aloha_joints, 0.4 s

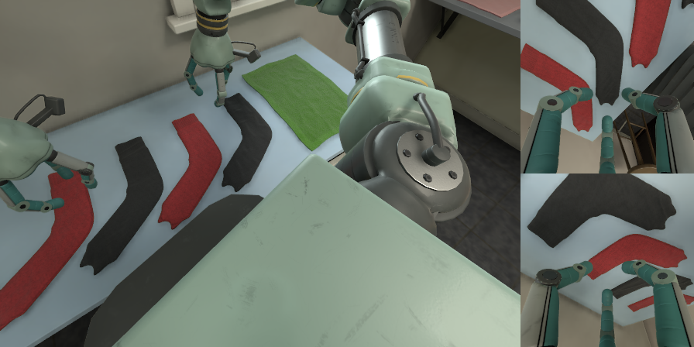R joints 99 61 -89 112 130 -104 -17, 468 -288 996, 11 15 -98, -19 97 13, 50, tips 0 -33 147, 28 16 146, -28 16 146. L joints 111 24 -102 108 -102 98 -76, 445 70 1010, 0 -1 -100, -59 -80 0, 49, tips 0 33 147, 28 -16 146, -29 -17 146. Torso joints 337. Base. Head -46 60. Camera 72 -50 1355, 34 -36 -87, -72 -69 0
[1.937, 0.423, -1.775, 1.879, -1.789, 1.705, -1.326, 0.35, 0.000, 0.033, 0.147, 0.028, -0.016, 0.146, -0.029, -0.017, 0.146, 1.731, 1.057, -1.553, 1.950, 2.275, -1.811, -0.289, 0.35, 0.000, -0.033, 0.147, 0.028, 0.016, 0.146, -0.028, 0.016, 0.146, 0.337, 0.000, 0.000, 0.000, -0.806, 1.044]

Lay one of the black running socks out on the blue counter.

[1.938, 0.423, -1.775, 1.878, -1.788, 1.705, -1.326, 0.35, 0.000, 0.032, 0.146, 0.029, -0.017, 0.146, -0.029, -0.017, 0.146, 1.815, 1.017, -1.630, 1.921, 2.407, -2.003, -0.300, 0.35, 0.000, -0.033, 0.147, 0.029, 0.017, 0.147, -0.029, 0.017, 0.147, 0.337, 0.000, 0.000, 0.000, -0.806, 1.044]
